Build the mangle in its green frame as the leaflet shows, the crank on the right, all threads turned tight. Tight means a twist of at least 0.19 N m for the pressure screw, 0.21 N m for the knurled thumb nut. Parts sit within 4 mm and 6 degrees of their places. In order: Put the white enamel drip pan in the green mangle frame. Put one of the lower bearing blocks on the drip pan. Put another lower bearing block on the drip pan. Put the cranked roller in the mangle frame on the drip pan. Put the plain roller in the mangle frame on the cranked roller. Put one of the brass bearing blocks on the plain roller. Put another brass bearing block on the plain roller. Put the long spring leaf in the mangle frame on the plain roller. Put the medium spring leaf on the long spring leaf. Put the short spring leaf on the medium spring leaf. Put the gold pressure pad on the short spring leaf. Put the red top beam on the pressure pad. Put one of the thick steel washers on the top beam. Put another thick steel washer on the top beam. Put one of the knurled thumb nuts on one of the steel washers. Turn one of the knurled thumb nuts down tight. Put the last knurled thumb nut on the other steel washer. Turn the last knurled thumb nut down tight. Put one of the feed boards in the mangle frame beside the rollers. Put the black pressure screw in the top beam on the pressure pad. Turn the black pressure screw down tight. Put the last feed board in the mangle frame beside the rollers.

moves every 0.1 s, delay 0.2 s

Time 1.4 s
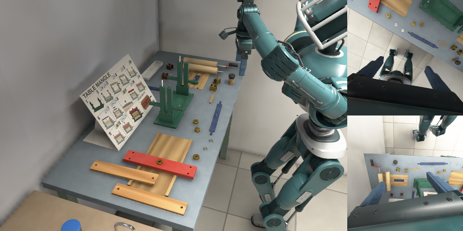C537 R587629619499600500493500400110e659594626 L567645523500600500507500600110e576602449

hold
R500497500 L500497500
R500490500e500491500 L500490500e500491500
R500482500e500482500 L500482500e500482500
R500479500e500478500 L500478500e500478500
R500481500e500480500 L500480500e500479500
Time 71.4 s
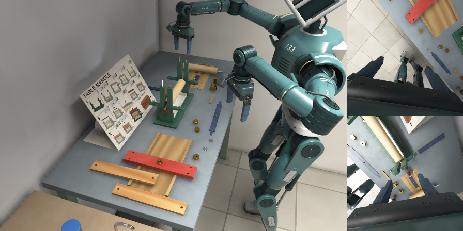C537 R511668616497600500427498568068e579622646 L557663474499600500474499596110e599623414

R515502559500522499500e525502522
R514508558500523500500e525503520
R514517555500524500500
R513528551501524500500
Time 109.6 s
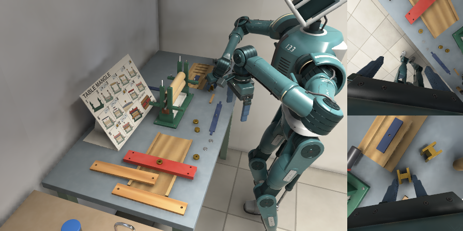C537 R552731622479590537590503543033e598655663 L557663474499600500474499596110e599623414

hold
hold
R500493500
R500485500
R499471499
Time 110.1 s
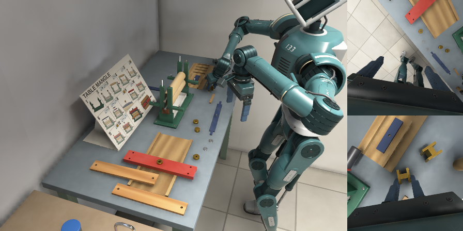C537 R552731622479590537590503543030e598655663 L557663474499600500474499596110e599623414

R497459496
R490454486500496500500
R484454477500491500500e482482491
R479454470500489500500e475482485
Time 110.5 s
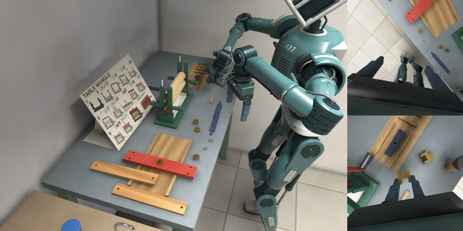C537 R551717620478590537590504544030e599650664 L557663474499600500474499596110e599623414

R477454466500488500500e472483480
R477455465500488500500e472483478
R476455465500488500500e472479476
R476455465500488500500
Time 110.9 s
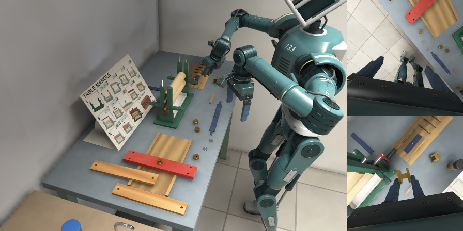C537 R542696607473590533581503559030e590643659 L557663474499600500474500596110e599623414

R476455465500488500500
R476458464500488500500e479470471
R475460463500488501500e481467468
R473463459500489501500e481475465
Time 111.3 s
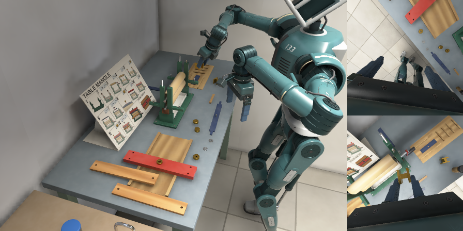C537 R532677592468590528569502572030e578634648 L557663474499600500474500596110e599623414

R472469457500489500500e481483461
R470475455500489500500e482486457
R468479452500489501500
R467488450500488501500
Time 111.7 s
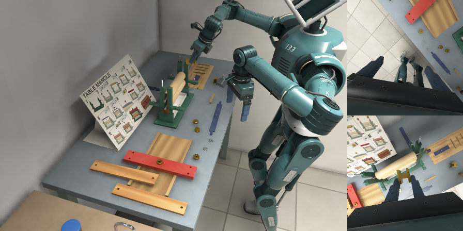C537 R521662574464590523556502583030e570623633 L557663474499600500474500596110e599623414

R466496450500487501500
R468504452500488501500
R472509457499490501500
R482514474499493501500
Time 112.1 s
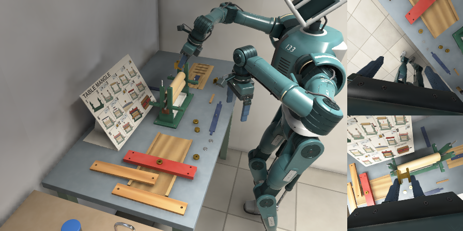C537 R506657552460590516540501592030e563620612 L557663474499600500474500596110e599623414

R493516491
R498511500500500501500
hold
hold
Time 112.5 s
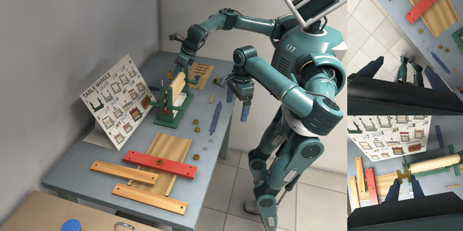C537 R500663542458590513532502595030e561623600 L557663474499600500474500596110e599623414

hold
hold
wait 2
R493505503
R486511506500500501500
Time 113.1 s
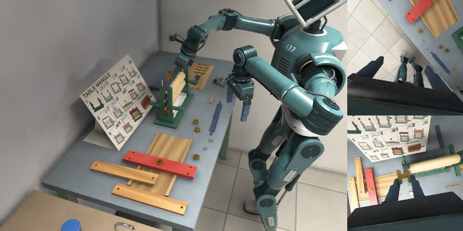C537 R500663543458590513533502594030e561623600 L557663474499600500474499596110e599623414

R483517506
R486521505500499501500
R492521503
R498517501
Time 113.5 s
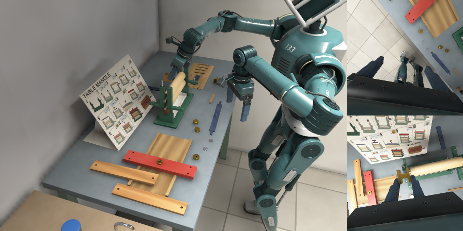C537 R495668545458590513533502594030e561626599 L557663474499600500474499596110e599624414

R500511500
R500507500
R500504500
R500503500
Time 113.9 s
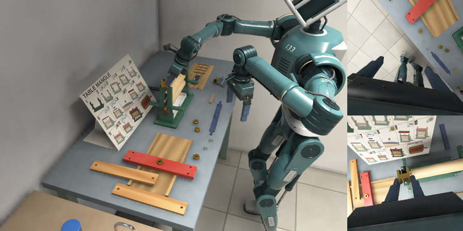C537 R493675545457589513532502595030e560630600 L557663474499600500474499596110e599624414

hold
hold
hold
R501508500
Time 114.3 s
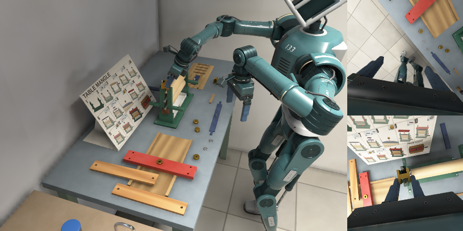C537 R493677545457589513532502595030e560631600 L557663474499600500474499596110e599624414

R501518500
R500528500
R500531500
R500524500
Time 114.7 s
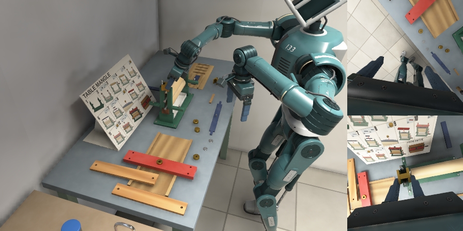C537 R493681545457589513532502595030e560633600 L557663474499600500474499596110e599624414

R500512499
R500506499
R501505500
R500504500
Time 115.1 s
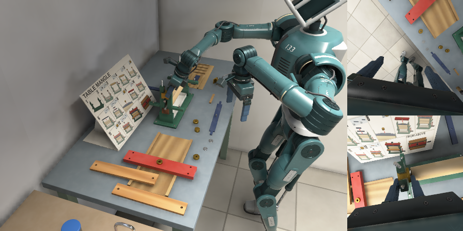C537 R492691545457589513532502595030e560638600 L557663474499600500474499596110e599623414

R500502500
R500501500
hold
hold
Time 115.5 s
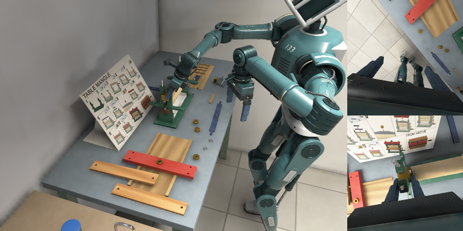C537 R492693545457589513532502595030e560639599 L557663474499600500474499596110e599623414

R500501500500500500510
R500501500500500500508
hold
hold
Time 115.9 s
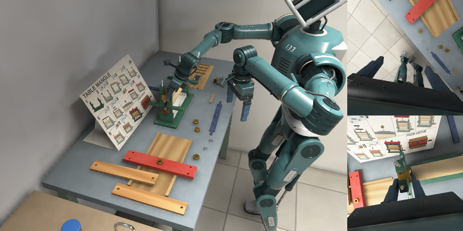C537 R493693545457589512532502595037e560639600 L557663474499600500474499596110e599623414

R500497501
R500491501
R500480500
R500469500
R503462504500499500522
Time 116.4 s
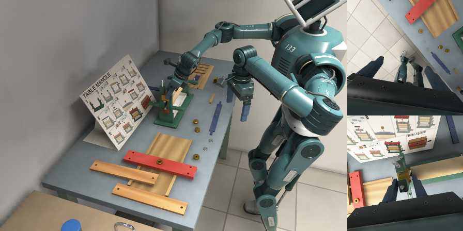C537 R493691545457589513532502595038e560638600 L557663474499600500474499596110e599624414

R509461512500497499500
R517474524500493497500
R526496536499488495500
R531514542499485494500
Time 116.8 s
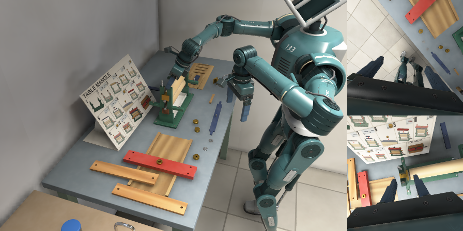C537 R495676547457589512530502595049e560631604 L557663474499600500474499596110e599624414

R533521543499484493500
R533524543500484493500
R533524543500485493500
R533525544500485493500
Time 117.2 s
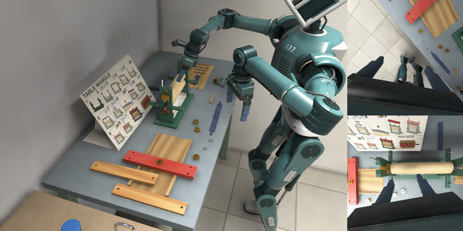C537 R507679564462593503510501599060e566632628 L557663474499600500474499596110e599624414

R533524544501485493500
R533524544501485493500e533506539
R533524544501485494500
R533522545502485494500
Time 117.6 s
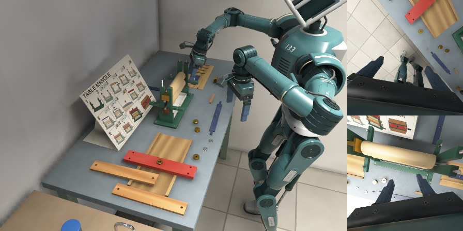C537 R521689583471596496487500599060e578637648 L557663474499600500474499596110e599624414

R533521545502486494500
R532520544502486494500
R533520545503485494500
R533519546504484495500
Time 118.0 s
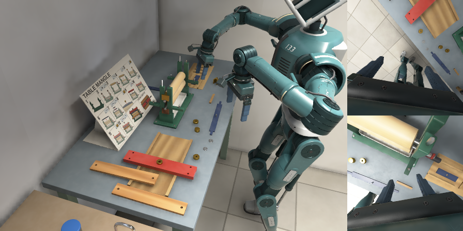C537 R535699603480598493466500594060e596640663 L557663474499600500474499596110e599623414

R533518546504485495500
R533518546504485495500
R533517545503485495500
R530519541503487495500
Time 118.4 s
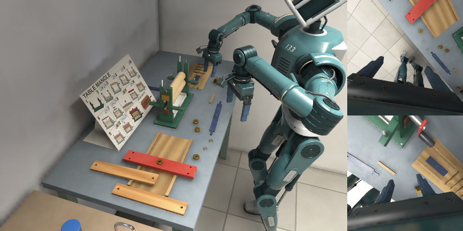C537 R549708623489599495445498584060e614641672 L557663474499600500474499596110e599623414

R523523534503489496500
R515524522502493497500
R506521510501497499500
R501514502
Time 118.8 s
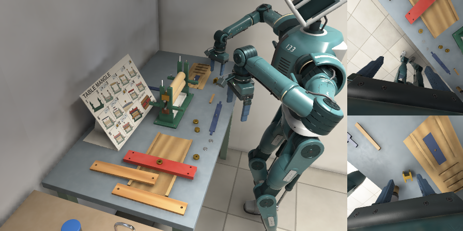C537 R562717640496600499430498571060e628641675 L557663474499600500474499596110e599623414

hold
R500501500
hold
hold
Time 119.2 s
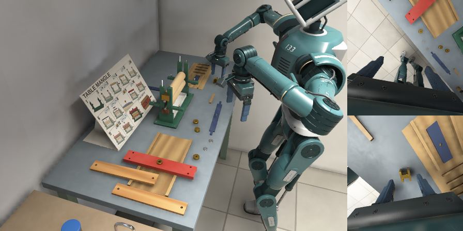C537 R563723643497600499428498569060e629642675 L557663474499600500474499596110e599623414

hold
R500510500500500500483
R500519501500500499500
R500518501
R499511500
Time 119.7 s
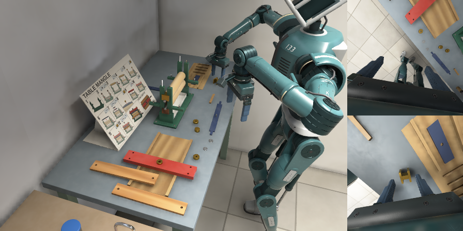C537 R563726643497600499428498569050e628643675 L557663474499600500474499596110e599623414

R500505500
hold
hold
R500500500500500500476
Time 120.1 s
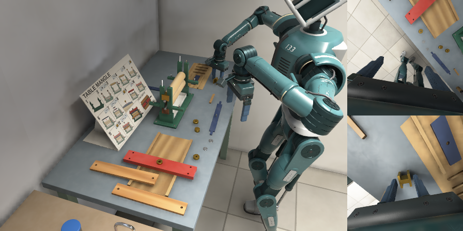C537 R563730643498600499428499569043e626644675 L557663474499600500474499596110e599623414

hold
hold
hold
hold
hold
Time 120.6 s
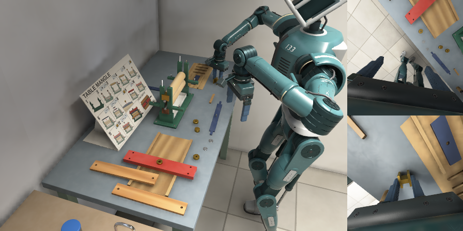C537 R563730643498600499428499569030e626644675 L557663474499600500474499596110e599623414

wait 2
R500493500
R500484500
R498470499
R495457495500502500500
R485452487500510500500e491491500
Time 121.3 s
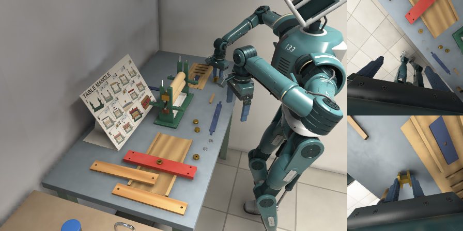C537 R563727643498600499428499569030e627643675 L557663474499600500474500596110e599623414

R475453479500520499500e475493496
R468455474500525499500e464494493
R466457472500526500500e461492491
R465456471500525501500e459488486
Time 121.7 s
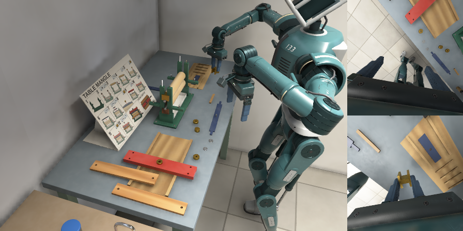C537 R557707638498600499439499580030e624640674 L557663474499600500474500596110e599623414

R465456470500524500500
R465456470500524500500
R465457471501524500500
R465456471500525501500
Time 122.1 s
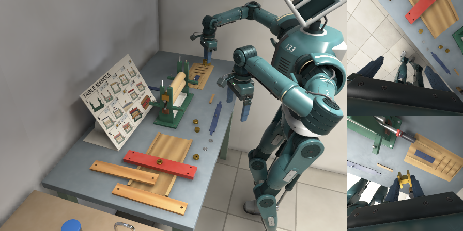C537 R543688626498600499473500596030e606635669 L557663474499600500474500596110e599623414

R465457470500526501500
R466460471500526500500
R469466474500524500500
R480486484500515501500
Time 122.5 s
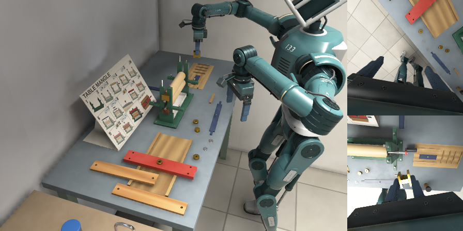C537 R528669613498600499511501599030e589628658 L557663474499600500474500596110e599623414

R492505493
R499510500
R500504501
hold
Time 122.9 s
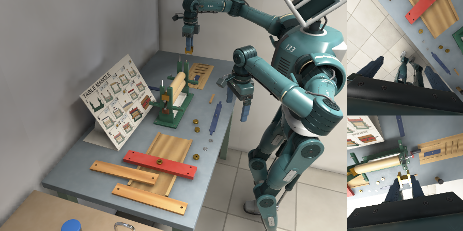C537 R519662605498600499533501594030e580624649 L557663474499600500474499596110e599623414

hold
hold
hold
hold
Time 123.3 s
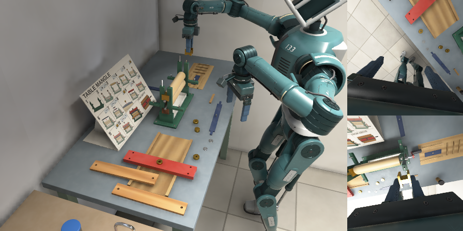C537 R519663605497600499533502594030e580625649 L557663474499600500474499596110e599623414

R492505503501500500500
R485510505
R483517506
R486521505501500500500
R492521503
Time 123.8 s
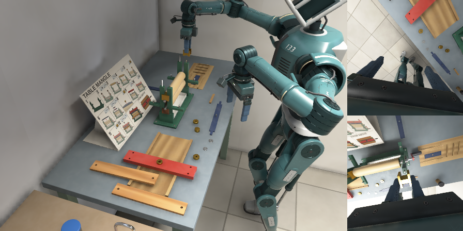C537 R516665606498600500533501594030e579626647 L557663474499600500474499596110e599623414

R498517500500500500500
R500511500
R500507500
R500504500e500498500
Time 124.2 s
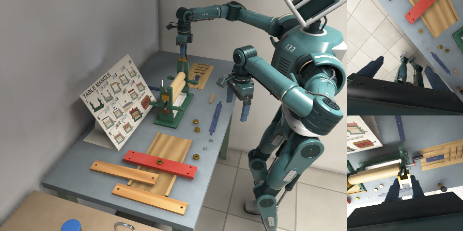C537 R512674608498600501533500594030e577629646 L557663474499600500474499596110e599623414

R500503500
hold
hold
hold
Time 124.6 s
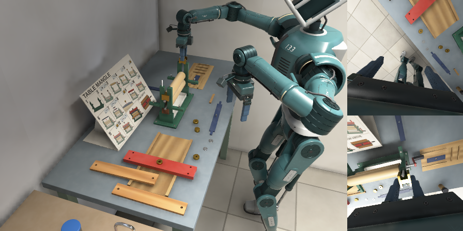C537 R511676608498600500533500594030e577629646 L557663474499600500474499596110e599623414

R500508500
R500518500
R500528500
R501532499
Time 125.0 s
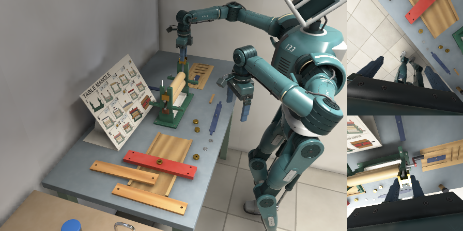C537 R511678608498600500533500594030e577630646 L557663474499600500474499596110e599623414

R501524499
R500512500
R500505500
R500505500
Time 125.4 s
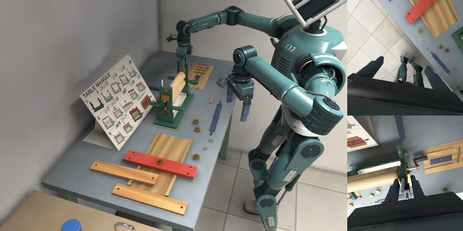C537 R511690608498600501533500594030e577635647 L557663474499600500474500596110e599623414

R500504500
R500503500
hold
hold
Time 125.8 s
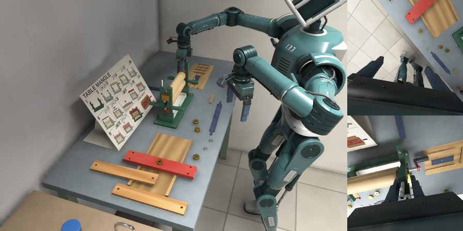C537 R511692608498600500533500594030e577636647 L557663474499600500474499596110e599623414

R500501500500500500510
R500501500500500500509
hold
hold
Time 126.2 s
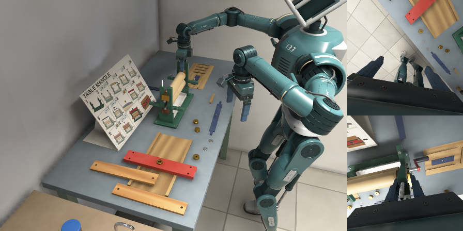C537 R511692608498600500533501594034e577636647 L557663474499600500474499596110e599623414

R500497499
R500491500
R500479500
R500466500
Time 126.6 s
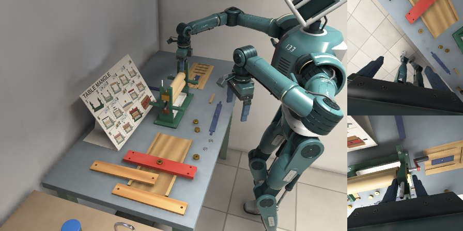C537 R511691608498600500533501594039e577636647 L557663474499600500474499596110e599623414

R506461497500498500514
R517467491501493500500
R529481484501485499500
R538497478500475499500
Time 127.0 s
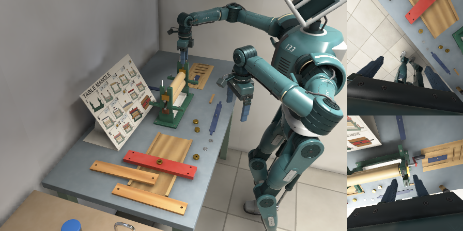C537 R514678607497600500531500595046e578631647 L557663474499600500474499596110e599623414

R542509475500469500500
R544515474500468500500e508504509
R543520472500469499500e504506505
R541526469500471499500e499509500
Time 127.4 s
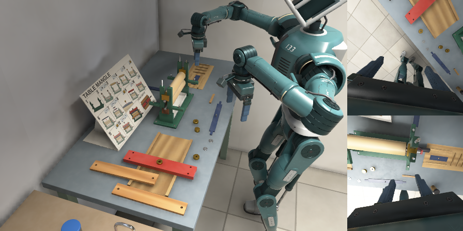C537 R530677597497600501493499600053e582630652 L557663474499600500474499596110e599623414

R537533468500471499500e494512495
R533537467500470499500
R529541465499469499500
R525543464499468500500
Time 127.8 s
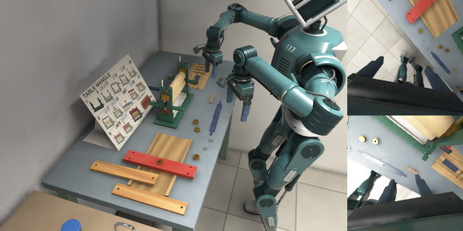C537 R547690584497600501450497587053e582633652 L557663474499600500474499596110e599624414

R516544464500468500500
R504544463500468500500
R495543467500473500500
R493540476499480500500
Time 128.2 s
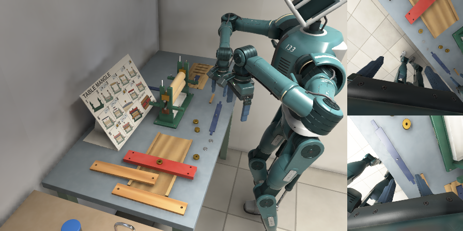C537 R556709568497600501415497553053e574643642 L557663474499600500474500596110e599624414

R495534485499487500500
R497525494
R498515499
R499506501
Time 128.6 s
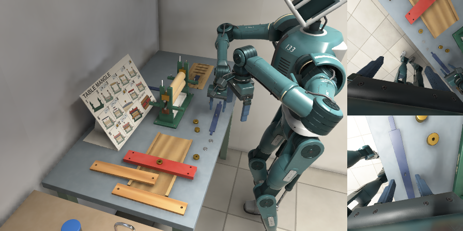C537 R553725558497600500404497528053e569652631 L557663474499600500474500596110e599624414

R500501500500500500500
hold
hold
hold
R500510500500500500488e500502499
